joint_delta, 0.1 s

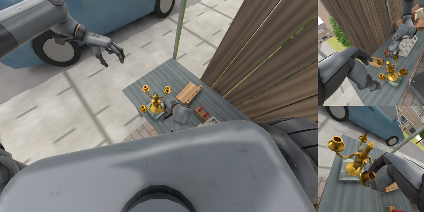R joints -18 39 -50 128 -22 -63 62, 351 -115 206, 2 5 -100, 100 3 2, 18, tips 15 30 123, 25 65 124, 6 64 124, -13 41 58. L joints 74 63 -69 85 141 -72 -59, 553 128 447, -26 -19 -95, 0 98 -20, 67, tips 17 -5 124, 27 -88 125, 6 -88 125, -13 -41 67. Torso joints 843. Base. Head -11 66. Camera 109 -12 834, 40 -8 -91, -19 -98 0

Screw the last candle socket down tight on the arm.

R487422496472425416582485t506528489i499485495m500485493r500501499 L500499500499500500500501t500500500i500500500m500500500r500500500 B500500500
